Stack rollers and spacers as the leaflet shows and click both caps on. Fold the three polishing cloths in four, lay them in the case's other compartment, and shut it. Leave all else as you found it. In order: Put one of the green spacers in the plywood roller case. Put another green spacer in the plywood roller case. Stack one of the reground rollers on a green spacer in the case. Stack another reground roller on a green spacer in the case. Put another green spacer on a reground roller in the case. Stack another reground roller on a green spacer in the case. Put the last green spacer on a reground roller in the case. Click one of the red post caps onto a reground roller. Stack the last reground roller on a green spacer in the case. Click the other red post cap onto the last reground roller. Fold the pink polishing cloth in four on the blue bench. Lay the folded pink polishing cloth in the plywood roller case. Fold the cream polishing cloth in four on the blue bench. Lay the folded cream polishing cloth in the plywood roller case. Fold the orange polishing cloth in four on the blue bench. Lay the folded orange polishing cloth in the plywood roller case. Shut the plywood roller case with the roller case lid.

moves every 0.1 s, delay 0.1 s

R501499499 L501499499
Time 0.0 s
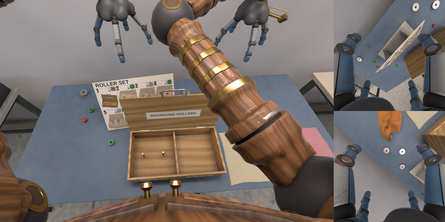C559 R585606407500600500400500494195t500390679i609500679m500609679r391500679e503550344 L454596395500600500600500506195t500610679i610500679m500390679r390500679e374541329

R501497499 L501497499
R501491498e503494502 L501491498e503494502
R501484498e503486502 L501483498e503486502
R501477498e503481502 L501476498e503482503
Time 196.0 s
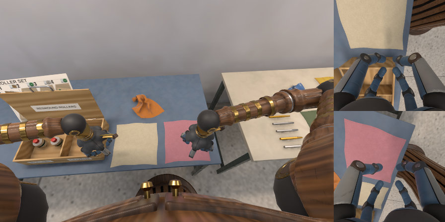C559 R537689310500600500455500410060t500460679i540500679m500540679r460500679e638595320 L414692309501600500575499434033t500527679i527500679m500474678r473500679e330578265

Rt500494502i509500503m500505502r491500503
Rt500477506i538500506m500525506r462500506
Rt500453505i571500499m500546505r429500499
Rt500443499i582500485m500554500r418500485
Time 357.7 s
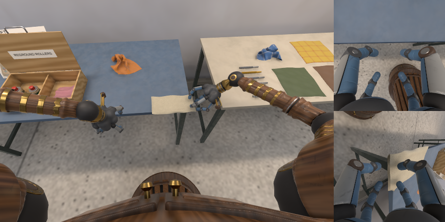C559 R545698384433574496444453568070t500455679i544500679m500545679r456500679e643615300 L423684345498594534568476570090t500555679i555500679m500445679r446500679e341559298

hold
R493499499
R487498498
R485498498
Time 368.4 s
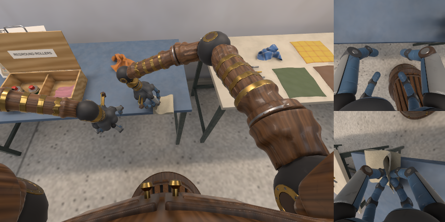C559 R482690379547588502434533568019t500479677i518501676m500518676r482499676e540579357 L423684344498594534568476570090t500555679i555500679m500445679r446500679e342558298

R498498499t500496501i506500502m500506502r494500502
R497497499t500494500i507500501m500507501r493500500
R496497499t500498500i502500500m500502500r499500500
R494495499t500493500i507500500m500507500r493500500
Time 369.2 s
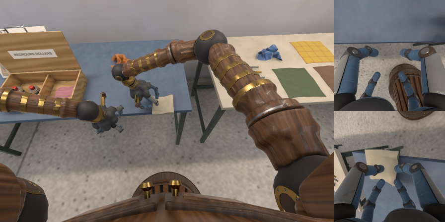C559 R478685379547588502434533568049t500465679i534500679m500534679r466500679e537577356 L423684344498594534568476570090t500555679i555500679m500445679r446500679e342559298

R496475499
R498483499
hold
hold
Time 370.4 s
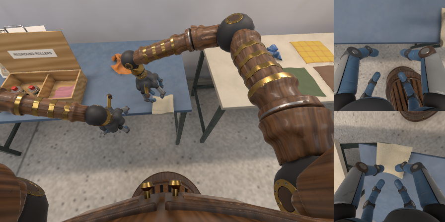C559 R487673384535594504421527556047t500468679i534500679m500534679r467500679e554567359 L433685344498592540567472569090t500555679i555500679m500445679r446500679e345567302

R532489514495489511500i494500500m500494500r505500500e552494497 L528504499506500501500e515529517
R531489514496489511500t500503498i496500498m500496498r505500498e550495495 L528504500505499502500
R532492513496489510500t500508496i488500494m500488494r513500494e549500492 L528506500505500501500
R530490514496488509500t500501500i499500500m500499500r501500500e543500491 L527504501505500500500
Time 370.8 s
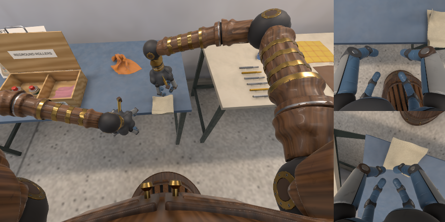C559 R500669390519598503409516539035t500473678i528500678m500528678r473500678e577563358 L444687345498588547567467566090t500555679i555500679m500445679r446500678e351580309

R527493513497488508500e536502491 L527505501505500500500
R520496513499486505500t500496502 L527505501505500501500
R514498513501485501500 L527505501505500501500e526522519
R511500513502485499500 L527505501504500500500e533506529
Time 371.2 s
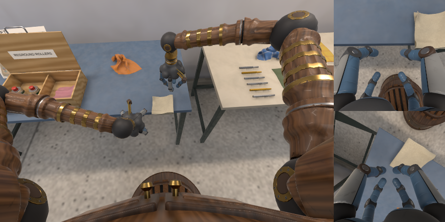C559 R510667397509600502402508519034t500473679i527500679m500527679r473500679e593563354 L456690345497585553567462564090t500555679i555500679m500445679r446500678e360592316

R510500512502484499500 L526506501504500500500e544488541
R511500512502484500500 L527505501505500501500e549486542
R512500513503485500500 L528504502505500501500e548491535
R511501513503485499500 L527505501504500500500e544496527
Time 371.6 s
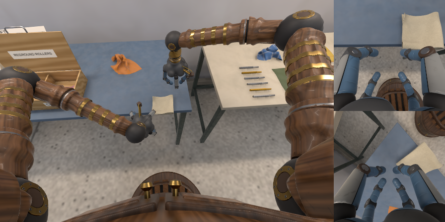C559 R515668403508599507401509495035t500473679i527500679m500527679r473500679e596562352 L468692347497581559567458561090t500555679i555500679m500445679r446500678e378591331

R510500512502484499500 L526505501504500500500e540500521
R510500512502484500500 L525504503504500501500e535507514
R510500513503485500500 L526503504504500501500e530510510
R510501512503485500500 L526503506503500500500e525510507
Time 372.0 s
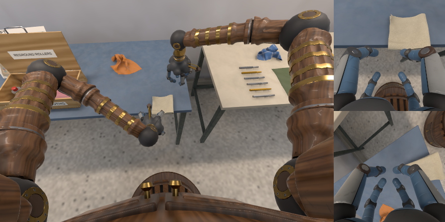C559 R519668409507599512405510471035t500473679i527500679m500527679r473500679e599562351 L479695348496577564567455558090t500555679i555500679m500445679r446500678e396592340

R510500512502484499500 L524503508e521508505
R510500513502484499500 L522503510502500500500
R510500513502485500500 L520502512
R511500512502485500500 L515501516
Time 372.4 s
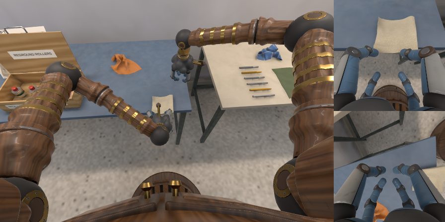C559 R523669415504599516415512449035t500473679i527500679m500527679r473500679e602562350 L490696352496575566567453557090t500555679i555500679m500445679r446500678e407596343

R510500512503485500500 L509501519501501500500
R508500510503486500500e503502499 L502500519
R506499508502489500500 L499499517
R504499506501492499500 L498499514
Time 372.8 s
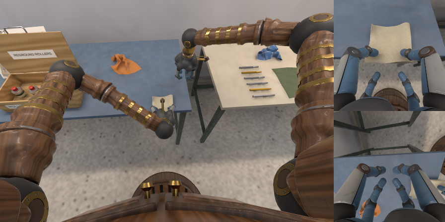C559 R527669421500598520428514432035t500473679i527500679m500527679r473500679e605562348 L493697361496574567568453556090t500555679i555500679m500445679r446500678e410596344

R503499504501494500500 L499500509500500499500
R501499502 L499500504
hold
R499499498
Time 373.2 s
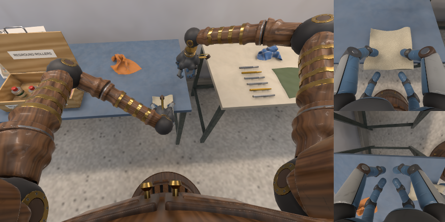C559 R529669423499598521433514427035t500472679i527500679m500527679r473500679e607562348 L493697365496574567568453557090t500555679i555500679m500445679r446500678e409594344

hold
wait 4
R498499499
hold
hold
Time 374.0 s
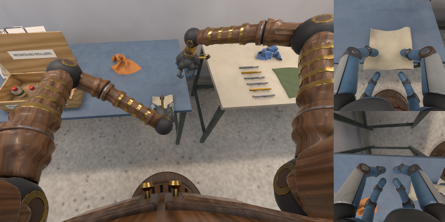C559 R529669422499598521433515427035t500472679i527500679m500527679r473500679e607563348 L493697365497574567568453556090t500555679i555500679m500445679r446500678e408594344

hold
L498499505
L497499510
L497499511
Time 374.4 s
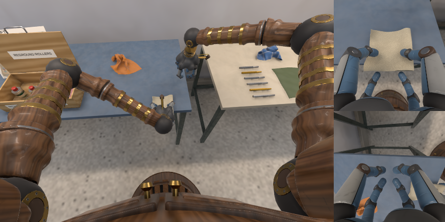C559 R529669422499598521433515427035t500472679i527500679m500527679r473500679e607563348 L493697366496574567568453556090t500555679i555500679m500445679r446500678e408594344

L499499508e499493502
L499499505
L499499503t500497500i498500500m500503500r502500500
L499499501t500497499i496500499m500505499r504500499
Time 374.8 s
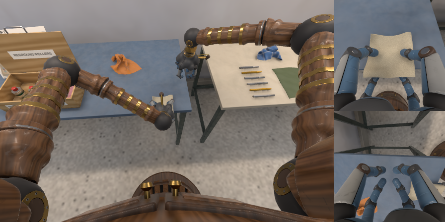C559 R529669422499598521433515427035t500472679i527500679m500527679r473500679e607563348 L492697370496574567568453556090t500555679i555500679m500445679r446500678e408592344

L499498499t500491498i488500497m500513497r512500497
L499498498t500497500i497500500m500504500r503500500
L500498497t500497500i496500500m500504499r503500500
L500498497t500497500i496500500m500504499r504500500
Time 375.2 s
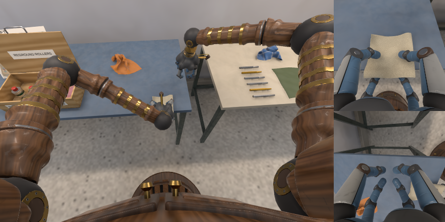C559 R529669422499598521433515427035t500472679i527500679m500527679r473500679e607563348 L492696370497574567568453556076t500548678i548500677m500453678r453500677e408591344

L500498497t500495499i493500499m500507499r507500499
L499498498t500500501i501500501m500499502r499500501
L499498498t500498501i498500502m500501502r501500502
L500498497t500498501m500502501r501500501
